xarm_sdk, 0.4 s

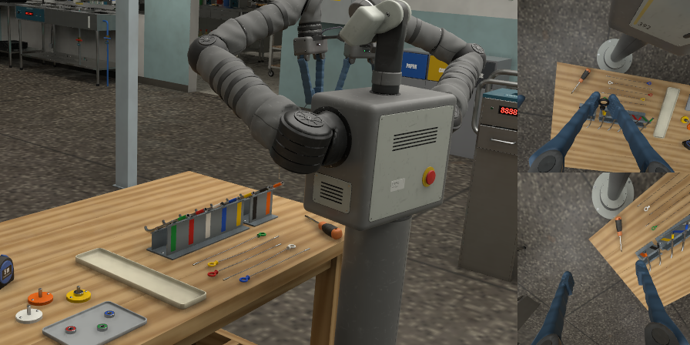R 365 -336 387, 0 0 -100, 32 95 0, 124. L 319 -98 412, -17 -3 -98, -18 98 0, 16. Camera -929 1280 733, 70 -66 -28, -68 -73 6
right.set_servo_cartesian([364.9, -335.8, 387.3, 179.7, 0.0, 161.2])
right.set_gripper_position(850)
left.set_servo_cartesian([319.2, -98.4, 411.7, 179.9, -9.9, -169.6])
left.set_gripper_position(107)

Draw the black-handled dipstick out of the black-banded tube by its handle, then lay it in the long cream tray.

left.set_servo_cartesian([326.0, -57.8, 409.2, 180.0, -9.0, -167.9])
left.set_gripper_position(75)
